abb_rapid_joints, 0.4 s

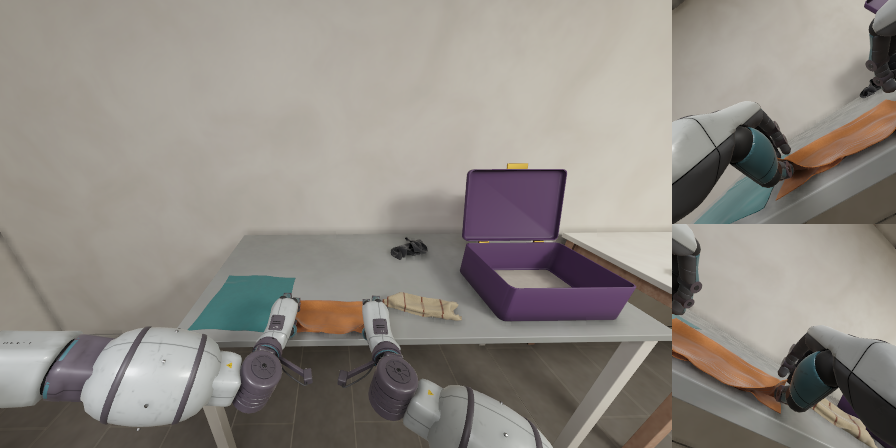R joints 60 37 -57 114 -34 -63 79, 786 -100 839, 74 -3 -68, 68 -3 74, 15, tips 22 41 153, 29 78 154, 6 75 154. L joints 108 45 -116 114 -25 -73 116, 794 127 841, 73 -3 -68, -68 3 -73, 15, tips 21 -41 153, 30 -76 154, 6 -76 154. Torso joints 404. Base. Head 0 24. Camera 239 0 1389, 91 0 -41, 0 -100 0
T_ROB_R: MoveAbsJ [60.3,37.4,-57.0,113.9,-34.0,-63.2,78.7], vmax, fine, tool0;
T_ROB_R: g_MoveTo 15.2;
T_ROB_R: Set_thumb [21.8,41.2,153.0];
T_ROB_R: Set_index [29.5,78.3,153.7];
T_ROB_R: Set_middle [5.9,75.3,154.4];
T_ROB_L: MoveAbsJ [108.2,45.2,-115.6,113.9,-25.2,-72.9,115.9], vmax, fine, tool0;
T_ROB_L: g_MoveTo 14.7;
T_ROB_L: Set_thumb [21.0,-40.7,153.4];
T_ROB_L: Set_index [29.6,-76.0,154.1];
T_ROB_L: Set_middle [6.0,-75.7,154.4];
Set_torso [403.9];
Set_base [0.0,0.0,0.0];
Set_head [0.0,24.1];

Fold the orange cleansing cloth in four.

T_ROB_R: MoveAbsJ [58.9,38.0,-56.8,116.1,-34.8,-64.3,78.5], vmax, fine, tool0;
T_ROB_R: g_MoveTo 30.8;
T_ROB_R: Set_thumb [21.5,31.7,152.8];
T_ROB_R: Set_index [29.5,84.3,154.4];
T_ROB_R: Set_middle [5.9,84.3,154.4];
T_ROB_L: MoveAbsJ [107.6,46.1,-115.7,116.2,-25.9,-74.5,115.4], vmax, fine, tool0;
T_ROB_L: g_MoveTo 28.8;
T_ROB_L: Set_thumb [21.1,-32.5,153.5];
T_ROB_L: Set_index [29.5,-84.0,154.9];
T_ROB_L: Set_middle [6.1,-84.0,154.4];
